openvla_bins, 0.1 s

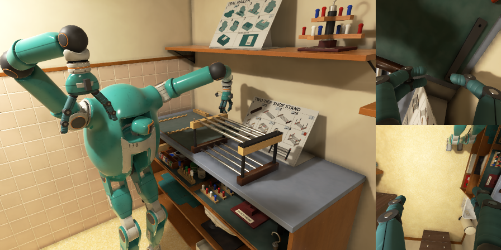R -296 -10 716, 4 93 35, 73 -27 63, 126, tips 0 -75 146, 12 74 147, -12 74 147. L 260 -84 1588, 5 94 34, 60 -30 74, 40, tips 0 30 129, 12 -28 130, -12 -28 131. Base. Camera 1485, -4 -93 -36

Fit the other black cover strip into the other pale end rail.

128 128 128 128 128 128 255 128 128 128 128 128 128 128 128 128 131 133 145 128 139 133 82 128 128 128 128 128 128 128 128 128 128 128 128
